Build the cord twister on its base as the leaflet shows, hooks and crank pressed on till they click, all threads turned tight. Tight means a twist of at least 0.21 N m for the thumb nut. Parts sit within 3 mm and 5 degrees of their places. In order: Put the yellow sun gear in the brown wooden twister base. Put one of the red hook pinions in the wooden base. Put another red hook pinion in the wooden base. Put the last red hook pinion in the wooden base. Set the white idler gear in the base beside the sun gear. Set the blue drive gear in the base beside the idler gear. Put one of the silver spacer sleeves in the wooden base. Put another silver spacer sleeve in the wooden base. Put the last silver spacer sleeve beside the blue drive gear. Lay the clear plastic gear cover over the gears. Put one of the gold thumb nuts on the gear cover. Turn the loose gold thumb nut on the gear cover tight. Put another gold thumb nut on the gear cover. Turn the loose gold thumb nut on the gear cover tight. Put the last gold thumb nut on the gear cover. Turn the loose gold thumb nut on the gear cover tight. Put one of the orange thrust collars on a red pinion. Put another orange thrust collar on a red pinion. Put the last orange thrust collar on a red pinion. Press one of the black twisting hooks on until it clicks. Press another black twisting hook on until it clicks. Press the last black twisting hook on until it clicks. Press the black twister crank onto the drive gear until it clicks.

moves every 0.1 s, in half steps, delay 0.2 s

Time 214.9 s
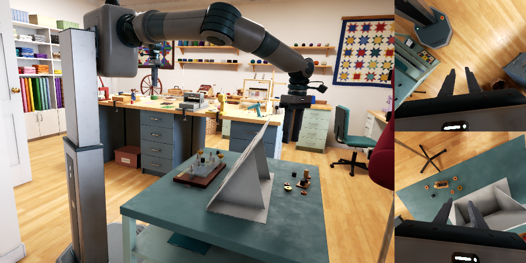C514 R593564474499600500419499441049e518468445 L429529678500600500453500588031e358435716

R503618495
R502606496
R499588497
R498570499
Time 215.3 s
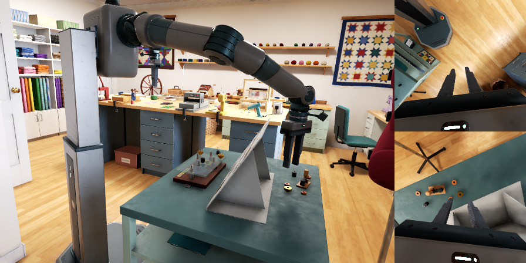C514 R596587471499600501419500441049e522482451 L429529678500600500453500588031e357435716

R498540499
hold
hold
R497498501
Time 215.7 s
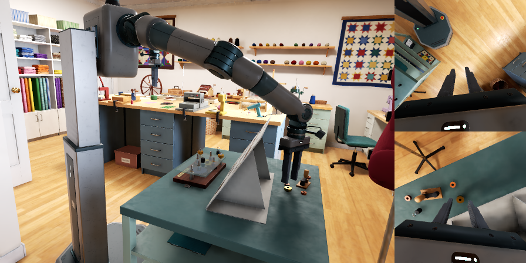C514 R596601471499600500419500441049e523491456 L429529678500600500453500588031e357435715

hold
hold
hold
hold
hold
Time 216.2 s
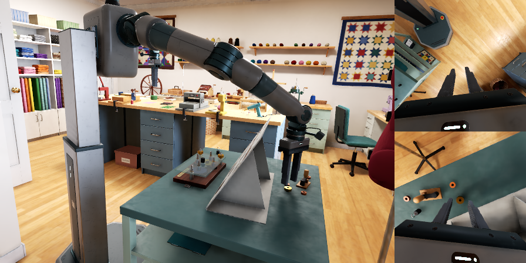C514 R596601471500600500419500441049e523492457 L429529678500600500453500588031e358435716

hold
hold
R496494500
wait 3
R497510501500498500500
R497524501
